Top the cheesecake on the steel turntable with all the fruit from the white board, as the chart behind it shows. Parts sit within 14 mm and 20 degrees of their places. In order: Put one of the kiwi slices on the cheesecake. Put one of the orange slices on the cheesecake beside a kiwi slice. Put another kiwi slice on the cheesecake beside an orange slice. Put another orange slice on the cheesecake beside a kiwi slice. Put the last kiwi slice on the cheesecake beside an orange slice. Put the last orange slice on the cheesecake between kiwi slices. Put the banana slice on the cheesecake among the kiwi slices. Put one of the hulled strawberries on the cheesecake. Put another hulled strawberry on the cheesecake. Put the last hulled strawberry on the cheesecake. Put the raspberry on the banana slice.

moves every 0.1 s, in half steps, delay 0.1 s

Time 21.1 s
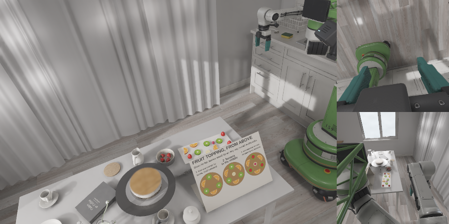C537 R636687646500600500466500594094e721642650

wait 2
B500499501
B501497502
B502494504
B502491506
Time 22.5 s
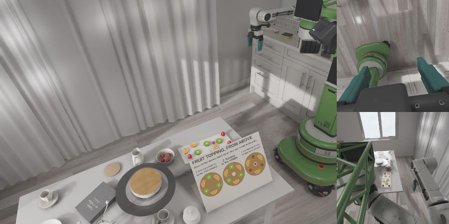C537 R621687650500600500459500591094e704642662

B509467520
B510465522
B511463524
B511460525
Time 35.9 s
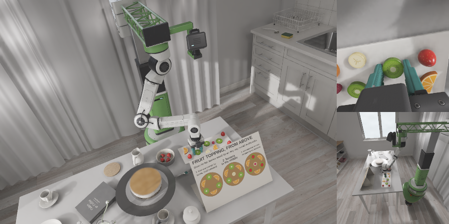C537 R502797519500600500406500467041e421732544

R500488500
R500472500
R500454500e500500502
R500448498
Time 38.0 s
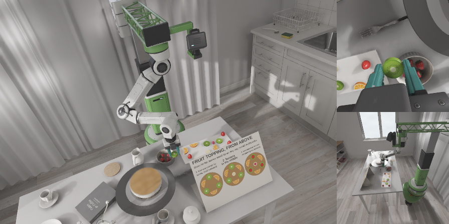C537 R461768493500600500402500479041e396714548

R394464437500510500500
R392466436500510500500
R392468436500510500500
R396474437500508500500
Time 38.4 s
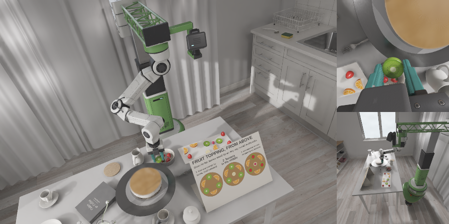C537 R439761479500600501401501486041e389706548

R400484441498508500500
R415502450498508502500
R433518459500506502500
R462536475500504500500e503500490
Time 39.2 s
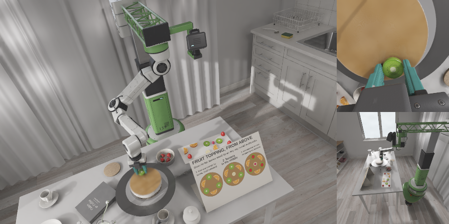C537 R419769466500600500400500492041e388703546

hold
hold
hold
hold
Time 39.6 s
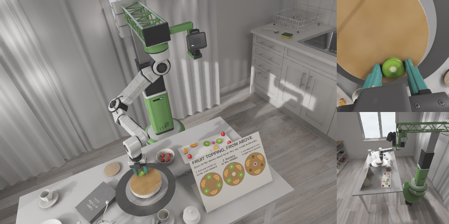C537 R419769466500600500400500492055e389704546

hold
hold
R500486502
R504474500
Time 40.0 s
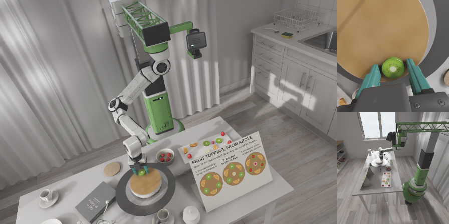C537 R419768466500600500400500492055e388703546

R524468500
R544470501
R534480500e511512493
Re518526503
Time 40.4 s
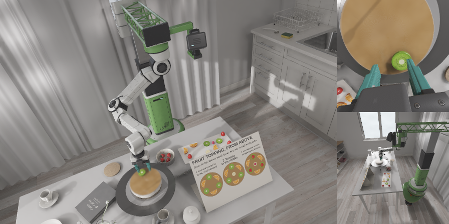C537 R425762466500600500400500492055e389704544

Re522536508
R520500503500500500485e524536504
R566502509
R607504517500502500500
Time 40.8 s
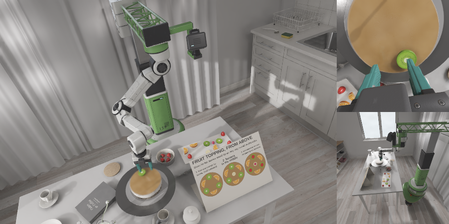C537 R434763468500600500400500492053e394711544

R624512527
R624518537e555552492
R619526548e556552502
R610532562e549548511
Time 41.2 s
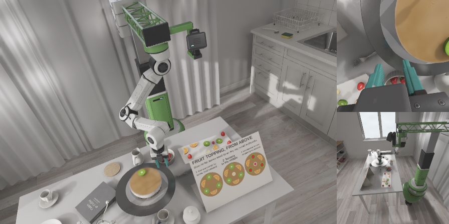C537 R457766475500600500400500493040e405721542

R601536573e541544523
R590538584500502500500e534540534
R576540595e523534546
R561542606e508524553
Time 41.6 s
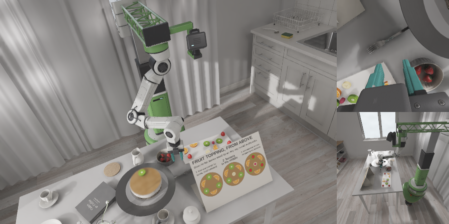C537 R475774493500600500400500494040e412729549

R546542613
R534540615
R521536606500502498500
R512528587e467480516
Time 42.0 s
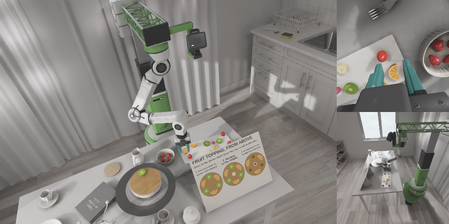C537 R483784519500600499400500495040e409730560

R506520561502500500500e448446442
R504510532e451424390
R501502510e474446416
Re492480467
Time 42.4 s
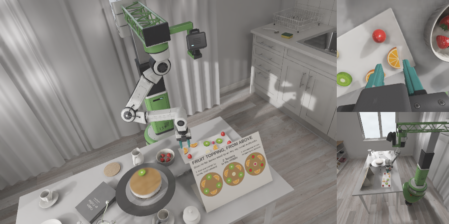C537 R483786525500600500400500495040e401719546

R502498500502500498500
hold
hold
hold
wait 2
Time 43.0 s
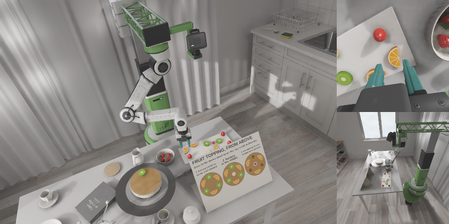C537 R484785525500600501400500495040e401718545

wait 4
B498499500
B488495500
B476491500
B469488500
B470488500
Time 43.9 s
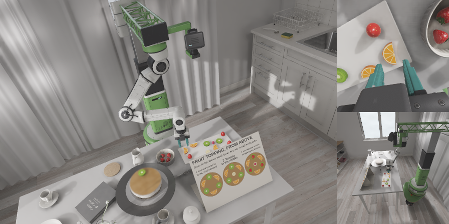C537 R478785531500600501400500495040e395718552

B479492500
B490496500
hold
hold
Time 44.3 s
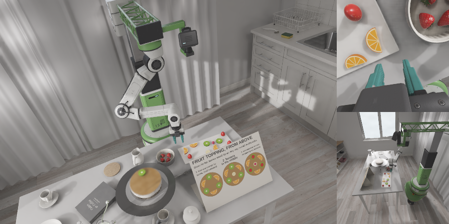C537 R473785537500600500400500495040e391718557

hold
hold
hold
R509500491
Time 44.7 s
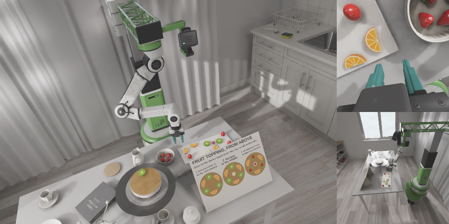C537 R473785537500600501400500495040e391718557

R520500477500498500500
R535500458500494500500
R542500447500492500500
R539500455
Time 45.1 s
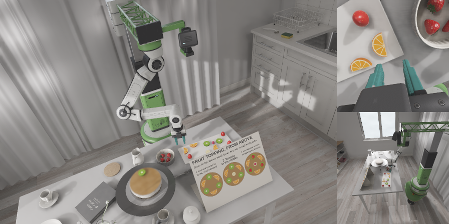C537 R479785531500600501400500492040e397722551

R526500468500498500500
R513500485
R504500494
hold
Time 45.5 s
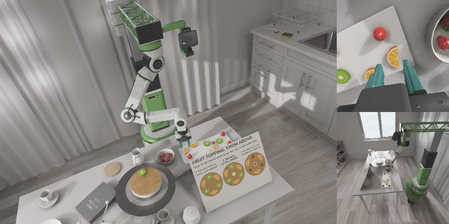C537 R483786525500600501400500490040e402723549

hold
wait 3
R498498502
hold
hold
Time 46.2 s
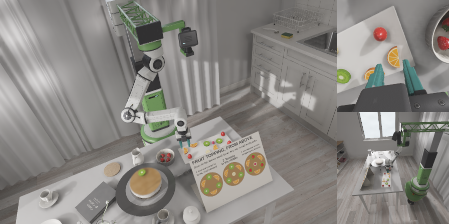C537 R483785525500600501400500490040e401723549

hold
R500512500
R500526500
R500540500
R500548500500498500497
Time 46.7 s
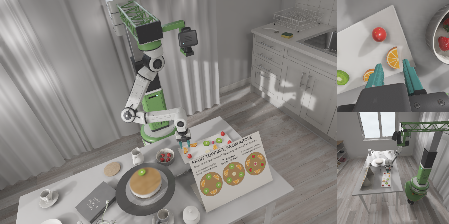C537 R483789525500600501400500490040e402724549

R500540500
R500526500
R500510500498500500496
R500502500
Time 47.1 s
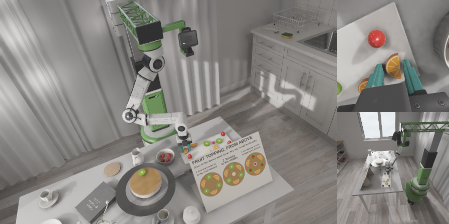C537 R483797525500600501401500489036e403725550

R500500500500502500497
hold
R500500500500500500497
hold
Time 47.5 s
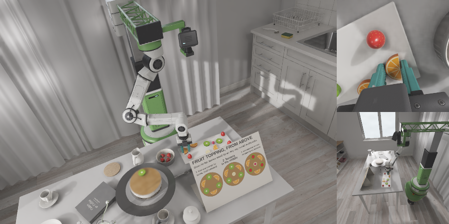C537 R483797525500600501400500490030e403725550

R500498500500500500497
hold
hold
hold
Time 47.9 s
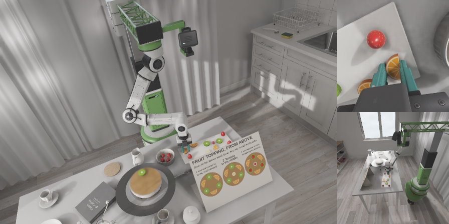C537 R483797525500600500400500490027e403725550

R500492502
R500480502
R500462500
R500448500
R500450500
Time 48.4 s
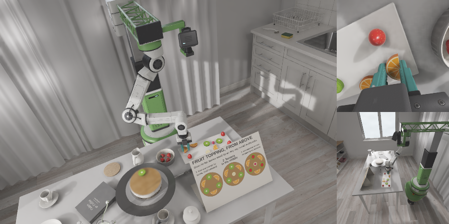C537 R483790525500600500400500490027e402724549

R500460500
R500478500
hold
hold
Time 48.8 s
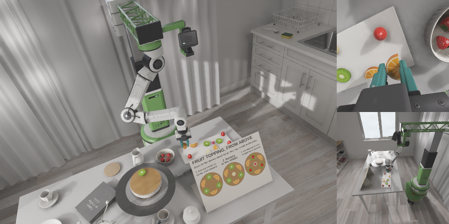C537 R483784525500600500400500490027e401723549

hold
R494494494500496500500
R485486483500492500500
R470474466500484500500
R455466449500478500500
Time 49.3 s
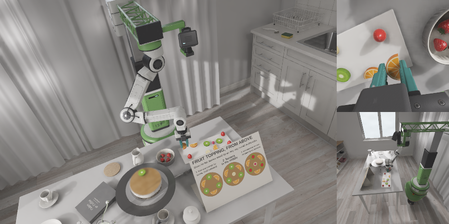C537 R481782523500600500401500486027e399720547

R441456432500472500500
R431452421500468500500
R428450415500466500500
R426452415500464500500
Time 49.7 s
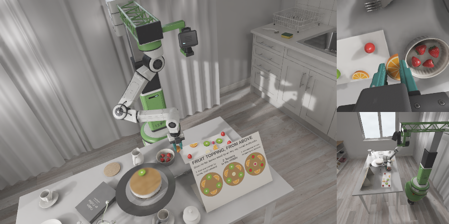C537 R469773508500600500406500465027e389706541

R426456413500464500500
R424460413500466500500
R424464411500466500500e475428478
R424468411500464500500
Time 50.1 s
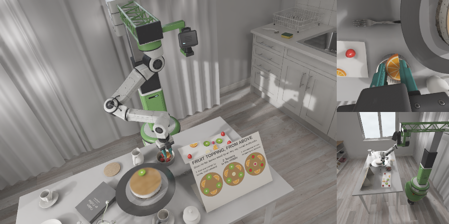C537 R453764489500600501418500443027e383691536

R428476415500466500500
R433486423500470500500
R444502436498474500500
R457516451498480502500
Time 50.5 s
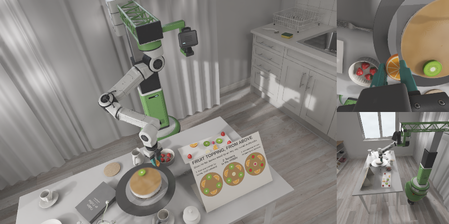C537 R439760471500600501434501425027e382683532

R476532472500488502500
R491540489500494500500
R498534500
R500522502498498500511
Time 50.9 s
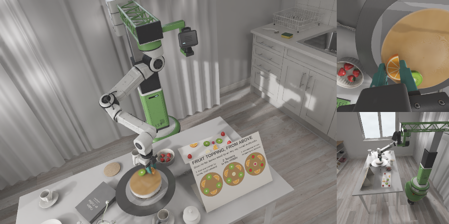C537 R435767466500600501440501420027e384686531

hold
hold
hold
hold
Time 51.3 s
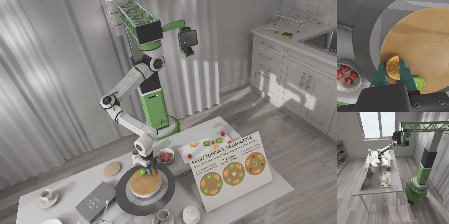C537 R435769466500600500440500420035e384686531

R500500500
hold
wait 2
R500488500e498488494
R504476502
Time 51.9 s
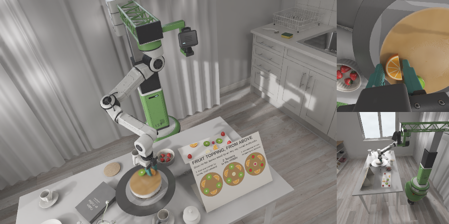C537 R435769466500600500440500420038e384686531

R517470513
R536472529500502500517
R563484550
R584496566e508514497
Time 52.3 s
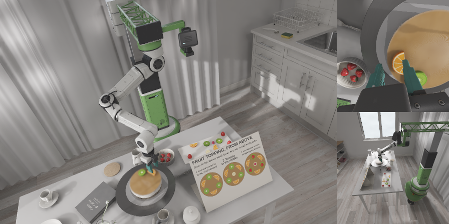C537 R440763470500600500440500420038e383685531

R595506577502502500500
R599510579
R601514581500502500500
R601516581500502500500
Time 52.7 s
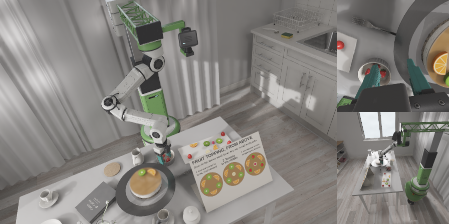C537 R460765486500600500439500421055e388692529

R601520579e548544479
R599524579502502500500e556548478
R599524579e564552478
R599526579500502498500e569556483
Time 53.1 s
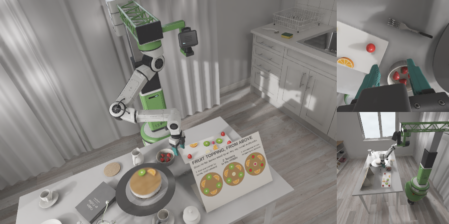C537 R480769504499600501437500422055e400702525

R599528579500502498500
R597532577500502500500
R597536577500502500500
R595538575
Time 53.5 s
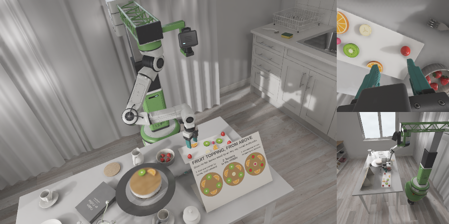C537 R501776520499600501436500423055e418714524

R584540568500502500500
R568538557500502500500
R548530537
R531518522
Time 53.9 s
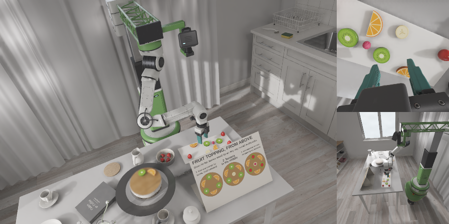C537 R517784534499600501435500424055e433724527

R513508509
R504502504
hold
hold
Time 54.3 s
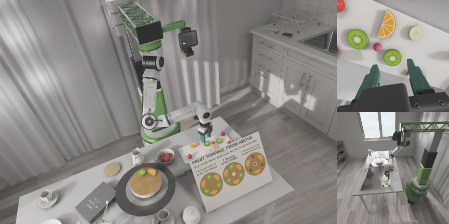C537 R519786536499600501435500424055e434725527

hold
R500512500e500498498
R500526500
R500540498
R500548500
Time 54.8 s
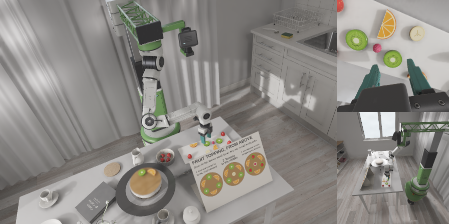C537 R519789536499600501435500424055e435725528

R500540500
R500524500
R500510500
hold
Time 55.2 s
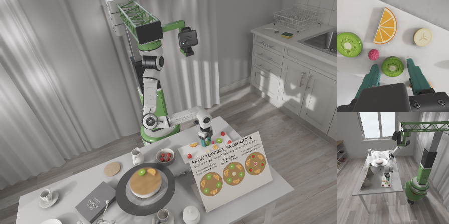C537 R519797536499600501435500424055e435726529

hold
R500498500500502500484
hold
hold
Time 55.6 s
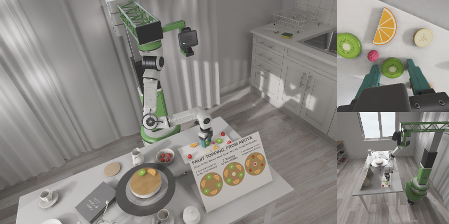C537 R519797536499600501435500424051e435726529

hold
hold
hold
hold
R500500500
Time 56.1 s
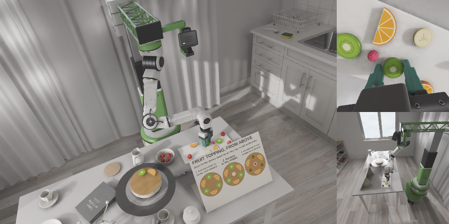C537 R519797536499600501435500424040e435726529

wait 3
R500492500
R500482500
R500462500
R500448500
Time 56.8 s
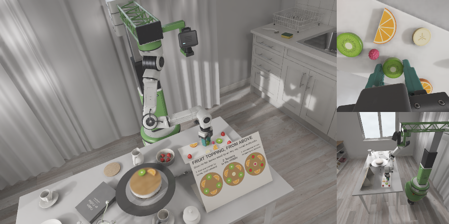C537 R519791536500600501435500424040e435726529

R500450500
R500460500e499488486
R500478500
R500492500
